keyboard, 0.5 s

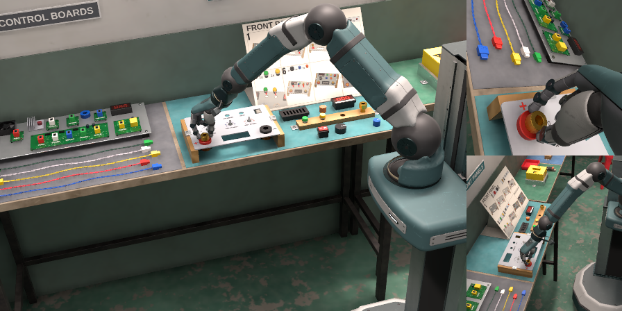R -150 1041 1663, -1 100 -1, -80 0 59, 0, tips 2 38 124, 30 61 125, 6 45 70. Base. Camera 1117, -4 56 83, 100 6 0

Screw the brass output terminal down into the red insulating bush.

> f1 x1 thumb 7 0 -1 index -4 -1 -1
